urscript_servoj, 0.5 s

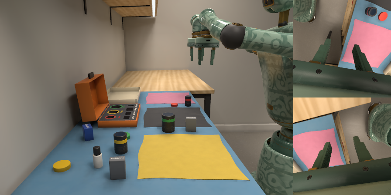R joints 129 51 -90 107 -117 126 -80, 502 -239 985, 1 0 -100, -100 -6 -1, 49. L joints 116 7 -74 91 -134 138 -53, 486 -15 983, 2 1 -100, 100 6 2, 49. Torso joints 171. Base. Camera 673 1117 1087, 10 -96 -24, -99 -10 -3
servoj([2.2475, 0.8827, -1.5793, 1.8720, -2.0340, 2.1983, -1.3904]) # right
rq_move(141) # right
servoj([2.0176, 0.1278, -1.2844, 1.5807, -2.3471, 2.4031, -0.9266]) # left
rq_move(141) # left
set_torso([0.171])
set_base([0.000, 0.000, 0.0000])

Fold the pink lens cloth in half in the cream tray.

servoj([2.2462, 0.8801, -1.5798, 1.8694, -2.0343, 2.1977, -1.3901]) # right
servoj([2.0160, 0.1297, -1.2847, 1.5803, -2.3470, 2.4018, -0.9282]) # left
set_base([0.020, 0.001, -0.0002])
